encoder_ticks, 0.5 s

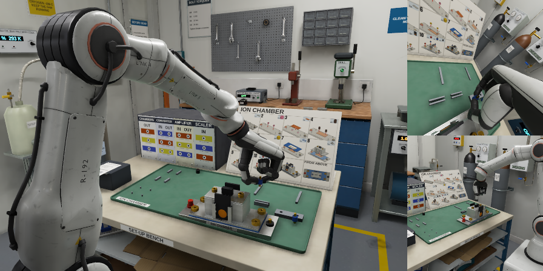R joints 9 9 108 -52 47 55, 635 -169 103, 1 -1 -100, 63 -78 1, 2, tips 24 50 154, 26 82 156, 9 64 89, -15 61 79, -31 60 72. Torso joints 439. Base. Camera -169 -343 491, 88 40 -27, 40 -91 -3
2151,2151,3272,1462,2586,2674,2,24,50,154,26,82,156,9,64,89,-15,61,79,-31,60,72,439,0,0,2048

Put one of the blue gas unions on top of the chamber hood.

2152,2014,3380,1735,2456,2264,0,25,55,152,26,77,154,9,64,89,-15,61,79,-31,60,72,439,0,0,2048
